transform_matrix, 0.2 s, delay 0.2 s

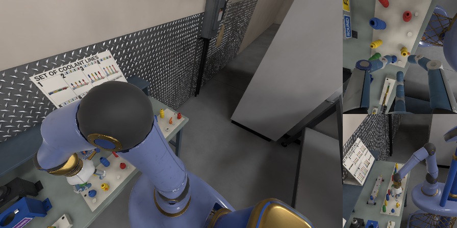R 352 179 142, 6 -3 -100, -97 22 -7, 42, tips 0 -29 147, 25 14 147, -25 15 147. Base. Camera -9 90 729, 43 -52 -74, -77 -64 0
matrix: -0.226 -0.972 0.060 0.352 -0.974 0.225 -0.028 0.179 0.013 -0.065 -0.998 0.142; gripper: 0.042; thumb: 0.000 -0.029 0.147; index: 0.025 0.014 0.147; middle: -0.025 0.015 0.147
base: 0.000 0.000 0.000

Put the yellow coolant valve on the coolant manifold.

matrix: -0.031 -0.999 0.014 0.346 -0.999 0.031 -0.008 0.180 0.007 -0.015 -1.000 0.131; gripper: 0.041; thumb: 0.000 -0.028 0.147; index: 0.025 0.013 0.147
